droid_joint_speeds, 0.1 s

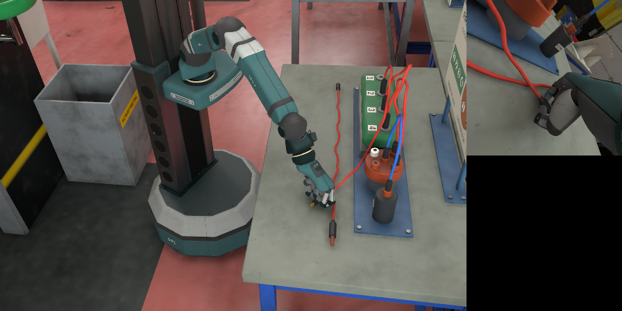R joints 25 50 69 23 -14, 723 -300 -2, -3 -15 -99, 97 -24 0, 1, tips 18 34 105, 19 58 107, 7 44 66. Torso joints 472. Base. Camera 1135 -1141 1029, -48 57 -67, 81 58 -8

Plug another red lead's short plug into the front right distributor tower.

[-0.02, -0.20, 0.01, 0.12, 0.15, 1.00, 0.000, 0.000, 0.000, 0.000, 0.000, 0.000, 0.000, 0.000, 0.000, 0.000, 0.000, 0.000, 0.00]
